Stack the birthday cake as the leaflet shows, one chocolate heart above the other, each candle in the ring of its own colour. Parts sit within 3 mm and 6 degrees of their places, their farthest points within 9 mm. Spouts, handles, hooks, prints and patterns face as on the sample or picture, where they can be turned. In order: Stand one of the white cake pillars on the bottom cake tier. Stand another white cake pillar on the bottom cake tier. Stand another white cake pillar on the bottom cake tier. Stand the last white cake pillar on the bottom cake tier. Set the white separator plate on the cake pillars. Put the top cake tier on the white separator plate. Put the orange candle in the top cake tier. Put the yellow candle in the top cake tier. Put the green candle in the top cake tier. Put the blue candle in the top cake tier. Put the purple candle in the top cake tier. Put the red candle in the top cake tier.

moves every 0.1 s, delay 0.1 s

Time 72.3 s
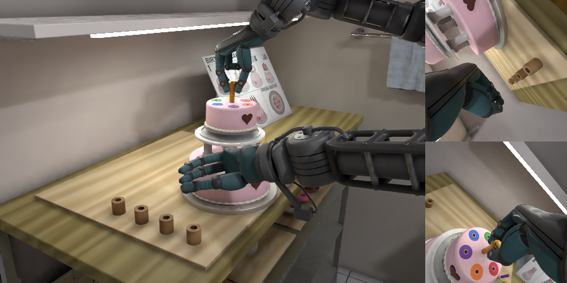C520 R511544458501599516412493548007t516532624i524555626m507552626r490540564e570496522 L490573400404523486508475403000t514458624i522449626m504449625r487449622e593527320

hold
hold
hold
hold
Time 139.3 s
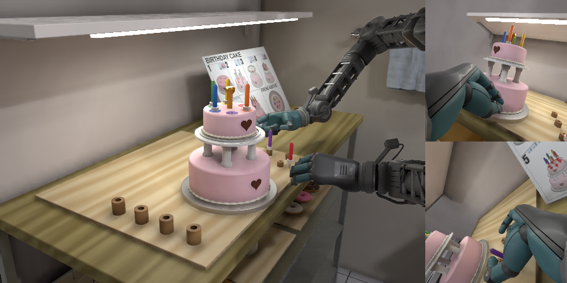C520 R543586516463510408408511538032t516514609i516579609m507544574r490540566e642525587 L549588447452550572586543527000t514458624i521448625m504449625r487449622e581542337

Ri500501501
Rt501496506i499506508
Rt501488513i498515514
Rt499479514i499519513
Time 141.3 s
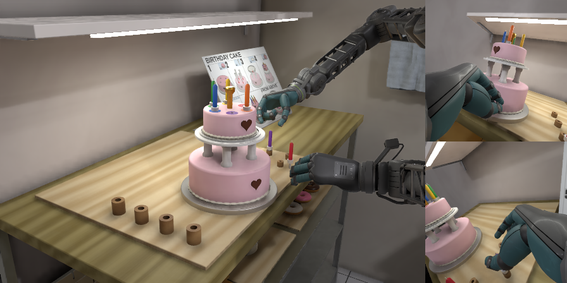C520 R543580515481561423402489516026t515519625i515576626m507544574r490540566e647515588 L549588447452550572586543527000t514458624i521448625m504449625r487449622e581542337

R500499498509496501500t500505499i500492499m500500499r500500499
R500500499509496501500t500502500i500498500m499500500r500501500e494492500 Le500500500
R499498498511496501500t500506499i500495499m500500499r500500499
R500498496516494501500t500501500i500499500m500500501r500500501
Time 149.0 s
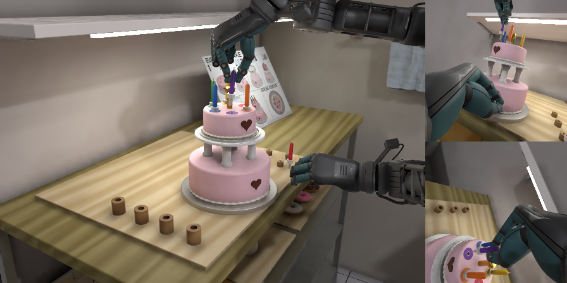C520 R509536446495594534401500487003t515528624i517549625m507544566r490542559e567505517 L549588447452550572586543527000t514458624i521448625m504449625r487449622e581542337

R500503501498501495500
R499506501497500494500
R499508501497499495500
R499508501498500497500
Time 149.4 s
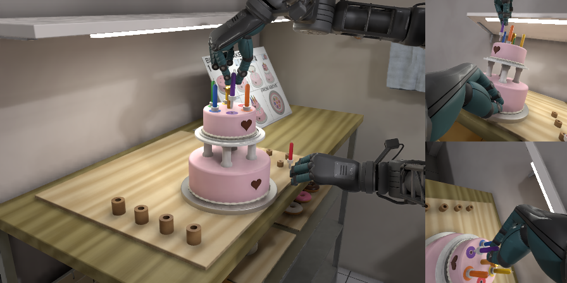C520 R509538447502595531401506487003t515528624i517549625m507544566r490542559e567507517 L549588447452550572586543527000t514458624i521448625m504449625r487449622e581542337

R500508501
R500506500
R500505500
hold
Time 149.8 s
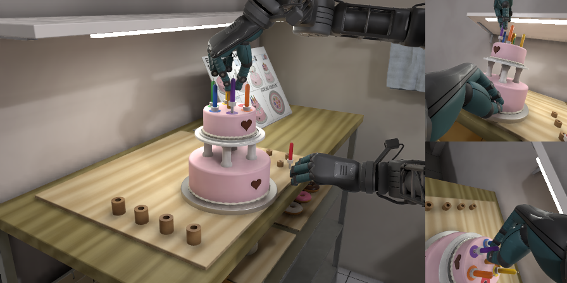C520 R509540447503595530401507488003t515528624i517549625m507544566r490542559e567508518 L549588447452550572586543527000t514458624i521448625m504449625r487449622e581542337

hold
hold
R500504500
R500508500
R500510500
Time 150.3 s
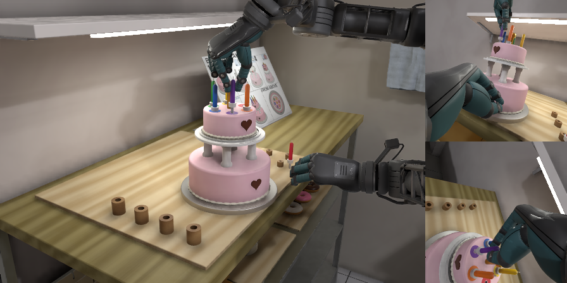C520 R509542447503595530401507488003t515528624i517549625m507544566r490542559e567509518 L549588447452550572586543527000t514458624i521448625m504449625r487449622e581542337

R500509500
hold
hold
R500501500t502508498i500497499
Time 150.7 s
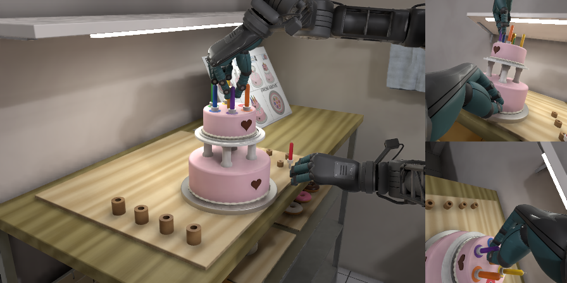C520 R508544447503595530401507488003t515528624i517549625m507544566r490542559e567510518 L549588447452550572586543527000t514458624i521448625m504449625r487449622e581542337

Rt502509498
Rt502507498r500500499
Rt500502500i500499500r500500499
R501500500t500498500i500501500r500500501
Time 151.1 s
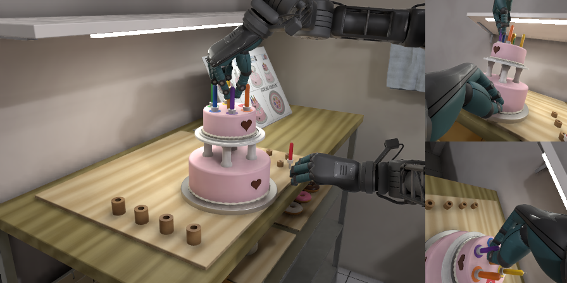C520 R508544447503595530401507488003t515529624i517549625m507544566r490542558e567510518 L549588447452550572586543527000t514458624i521448625m504449625r487449622e581542337

Rt500496500i500503501r500500501
R500498500t500494500i499504501
R500495499t500485500i497527501m500500504r500499503
R500491498t500490500i498522500m500500506r500499504
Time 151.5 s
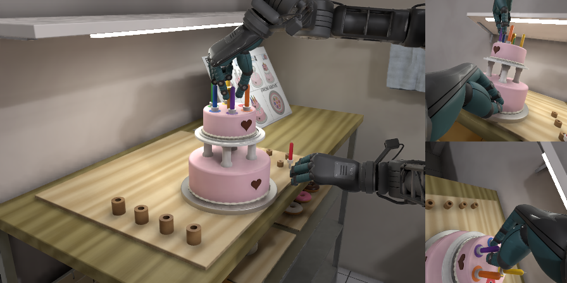C520 R509544447503595530401507488013t515522624i516557627m507544567r490542560e567509518 L549588447452550572586543527000t514458624i521448625m504449625r487449622e581542337

R501486499500501500500t501497500i499519500m500500506r500499505
R504481501500502500500t500505500i500504498m500500502r500499504
R511480507500504500500i500499499m500500502e503482506
R519482515501507501500e505482515
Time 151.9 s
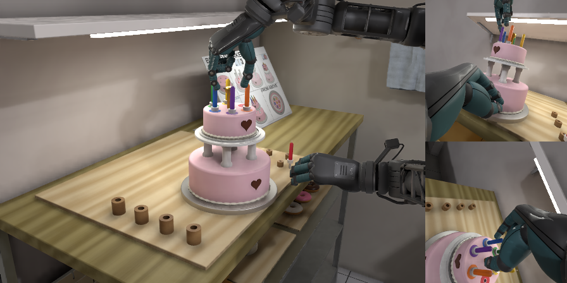C520 R512536448504595530401507492022t515521624i515572625m507544573r490540566e568505518 L549588447452550572586543527000t514458624i521448625m504449625r487449622e581542337

R527492525501510501500t500501500e507482523
R533504530501511501500e511479531
R534517532501512501500e514476533
R533528531501512501500m500500501e514477527
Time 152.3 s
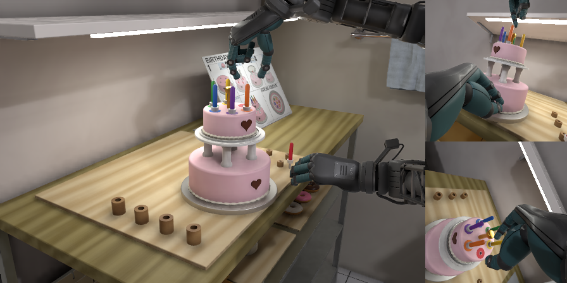C520 R523537459506595531400505505022t515521624i515572625m507544573r490540566e572496530 L549588447452550572586543527000t514458624i521448625m504449625r487449622e581542337

R530538529502511501500e512486523
R528542527502510501500e508498519
R527544526501510500500e506502516
R527544525501510500500e505504515
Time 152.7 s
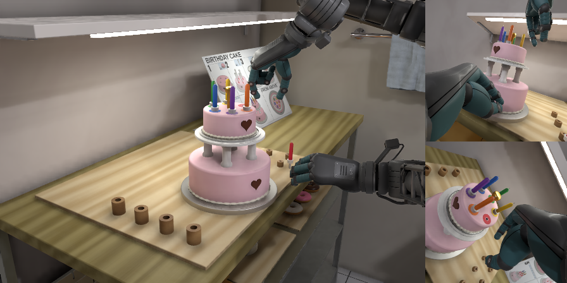C520 R536554470509595531402503520021t515521624i515572625m507544574r490540566e576493539 L549588447452550572586543527000t514458624i521448625m504449625r487449622e581542337

R527544525501509501500
R527544524501509501500
R524540522501509501500
R521535520501507500500e502505506 L500500500
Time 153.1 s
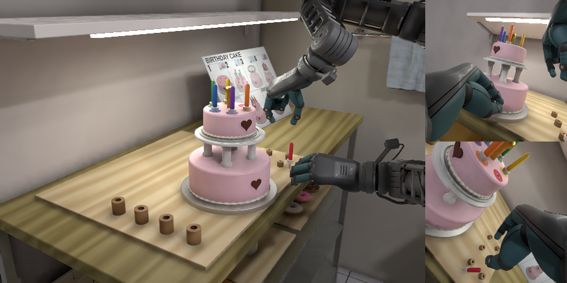C520 R547572480512594531406501533021t515521624i515572625m507544574r490540566e577499544 L549588447452550572586543527000t514458624i521448625m504449625r487449622e581542337

R516526515501505500500e501498501 Lt501498499
R510517510501504500500
R505509504
R502503501
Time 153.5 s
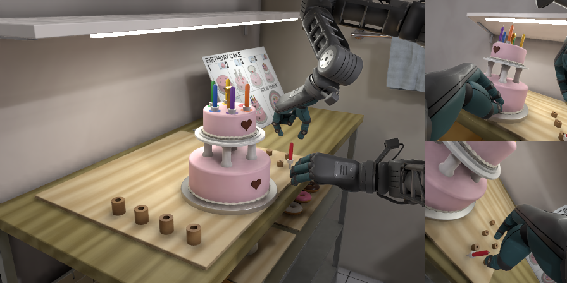C520 R552580485514594531408500539021t515521624i515572625m507544574r490540566e577500544 L549588447452550572586543527000t514458624i521449625m504449625r487449622e581542337

R500500500500500500500
Lt501497499
R500501500t500505500i500495500
R500508503500499500500
R501516505499497500500t500505500i500495500
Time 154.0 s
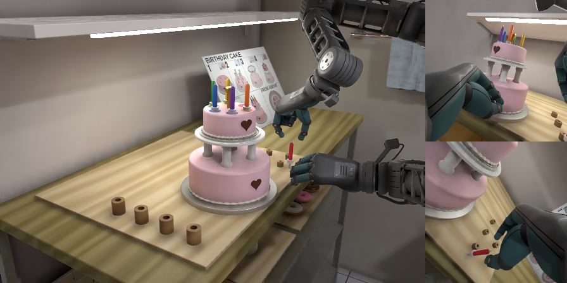C520 R552581485513594531408500538017t515524624i515569625m507544574r490540566e577500545 L549588447452550572586543527000t514458624i521449625m504449625r487449622e581542337

R501519506t500505500i500495500
R502518506t500504500i500495500
R501515504t500504500i500495500
R501511502t500504500i501494500
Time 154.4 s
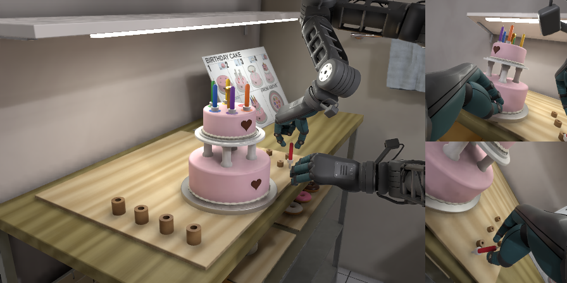C520 R552589487513594531407501536008t515530624i515563626m507544574r490540566e577504546 L549588447452550572586543527000t514458624i521449625m504449625r487449622e581542337

R500505501t500504500i501494500
Rt500505500i501494500
Rt500505500i501494500
R500500500t500505500i501494500
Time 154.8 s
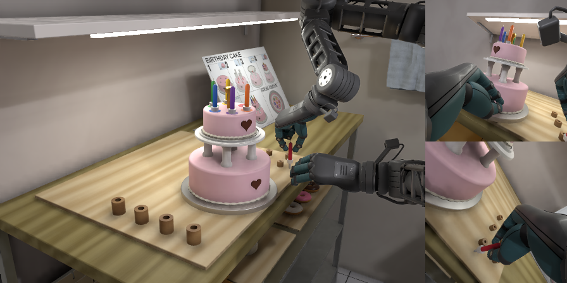C520 R552590487513594531407501536001t515534625i516557626m507544574r490540566e577504546 L549588447452550572586543527000t514458624i521449625m504449625r487449622e581542337

Rt500501499i500498499
Rt500505498i500494497m500500499r500500499
Rt501510497i501490496m500500497r500500497
Rt501512496i502489496
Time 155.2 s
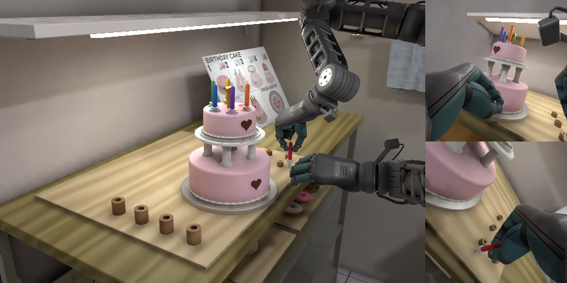C520 R552590487513594531407501536000t515535624i516555625m507544573r490540565e577504546 L549588447452550572586543527000t514458624i521449625m504449625r487449622e581542337

R500499500m500500497r500500497
R500496500t502512496i502489496m500500497r500500497
R499491499m500500497 Lt501497499
R495481496m500500497r500500497
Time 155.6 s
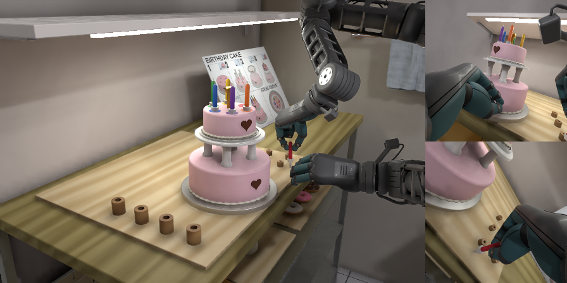C520 R552588487513594531407501536000t515536624i516555625m507544569r490540561e577503546 L549588447452550572586543527000t514458624i521449625m504449625r487449622e581542337

R490471493500499500500
R483461488500498500500m500500497r500501497
R478455483500497500500
R474451480500496500500
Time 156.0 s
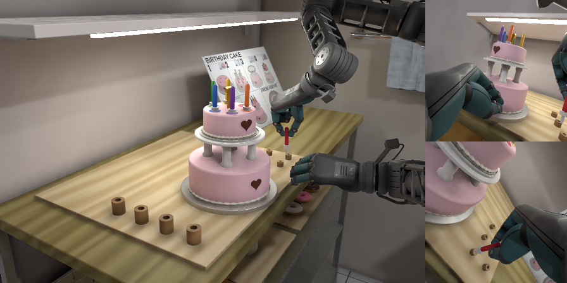C520 R546573483512594531406501534000t515536624i516555625m507544566r490541558e578496545 L549588447452550572586543527000t514458623i521449625m504449625r487449622e581542337

R473451480501496500500m500500497r500501498
R473451480501497500500
R473451479500497500500
R472451479500496501500m500501499r500501500
